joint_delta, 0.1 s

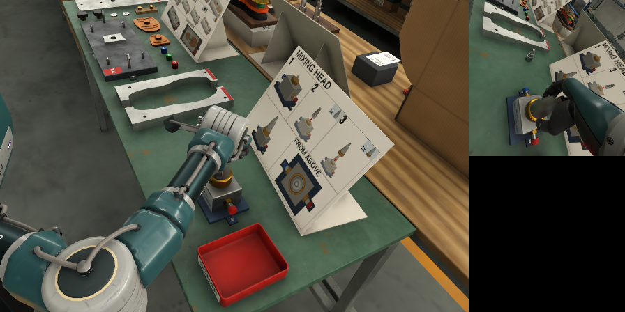R joints 98 39 -94 96 103 -55 -12, 556 -12 126, -1 0 -100, 41 91 -1, 48, tips 15 15 124, 24 78 125, 6 78 125, -10 41 65, -21 39 58. Torso joints 580. Camera 421 -574 723, 20 69 -70, 98 -21 7

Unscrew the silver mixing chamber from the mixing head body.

R554503436579320528860501t500500500i500500500m500500500r500499501l500500501
